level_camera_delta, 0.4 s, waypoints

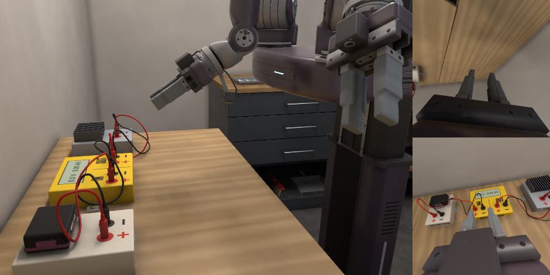R -106 155 757, -82 55 -16, -21 -2 98, 31. L 183 98 385, -19 77 -61, 50 -46 -73, 31. Base. Camera 1215, 0 30 95, 100 0 0

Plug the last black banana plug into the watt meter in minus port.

done
